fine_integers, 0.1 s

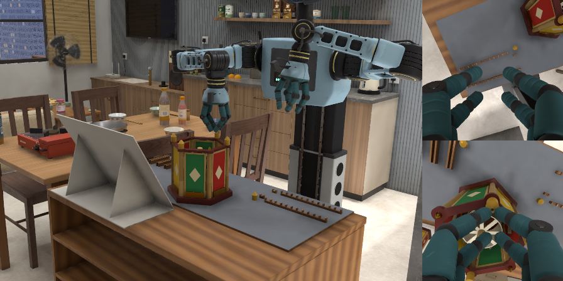R 437 -82 230, 0 0 -100, -34 94 0, 2, tips 18 -9 131, 19 10 132, -19 10 131, -19 -9 131. L 409 187 333, 16 -6 -98, -35 -94 0, 24, tips 19 20 131, 19 -20 131, -19 -20 131, -19 20 131. Base. Camera 1582 962 590, -71 -66 -25, -68 73 2
43730,-8239,23048,5386,-30948,-13,228,1837,-862,13143,1857,986,13152,-1857,1005,13132,-1857,-875,13146,40871,18677,33332,30498,-5461,2679,2386,1864,1981,13088,1857,-2025,13135,-1857,-2040,13136,-1857,1968,13106,0,0,0

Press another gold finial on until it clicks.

43721,-8243,22499,5385,-30950,-6,0,1837,-443,13140,1857,552,13153,-1857,624,13129,-1857,-439,13144,40889,18672,33327,30502,-5462,2673,2357,1864,1897,13075,1857,-2028,13129,-1857,-2042,13131,-1857,1922,13098,-18,-10,0
